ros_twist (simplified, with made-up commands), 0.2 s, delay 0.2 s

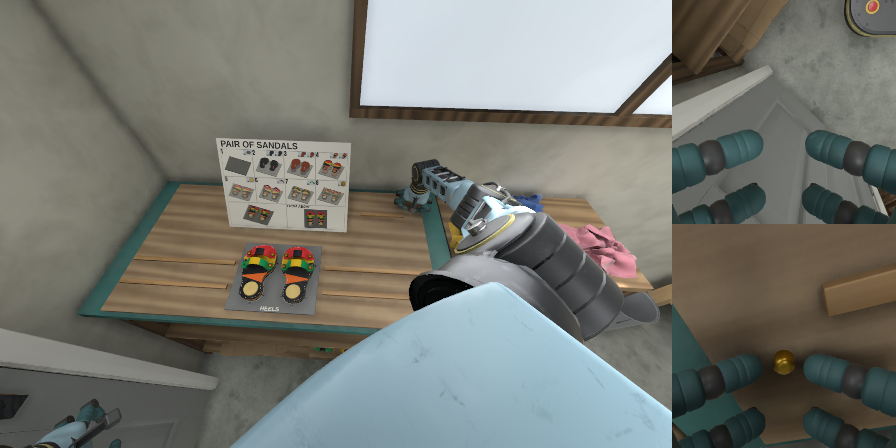R 391 -661 860, 11 -18 -98, 85 52 0, 21, tips 19 -19 109, 19 18 109, -19 19 109, -19 -19 109. L 343 314 962, 17 0 -98, -98 1 -17, 22, tips 19 19 109, 19 -19 109, -19 -19 109, -19 19 109. Base. Head -40 53. Camera 109 -49 1565, 46 -39 -80, -64 -77 0

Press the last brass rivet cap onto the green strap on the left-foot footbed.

right_twist: {linear: {x: 0.000, y: 0.000, z: 0.000}, angular: {x: 0.00, y: 0.00, z: 0.00}}
right_gripper: {position: 0.019}
right_thumb: {thumb_x: 0.000, thumb_y: 0.013, thumb_z: -0.001}
right_index: {index_x: 0.000, index_y: -0.013, index_z: 0.000}
right_middle: {middle_x: 0.000, middle_y: -0.013, middle_z: 0.000}
right_ring: {ring_x: 0.000, ring_y: 0.013, ring_z: 0.000}
left_twist: {linear: {x: 0.000, y: 0.000, z: 0.000}, angular: {x: 0.00, y: 0.00, z: 0.00}}
left_gripper: {position: 0.021}
left_thumb: {thumb_x: 0.000, thumb_y: 0.000, thumb_z: 0.000}
left_index: {index_x: 0.000, index_y: 0.000, index_z: 0.000}
left_middle: {middle_x: 0.000, middle_y: 0.000, middle_z: 0.000}
left_ring: {ring_x: 0.000, ring_y: 0.000, ring_z: 0.000}
cmd_vel: {linear: {x: 0.000, y: 0.000}, angular: {z: 0.00}}
head: {pan: 0.00, tilt: 0.00}
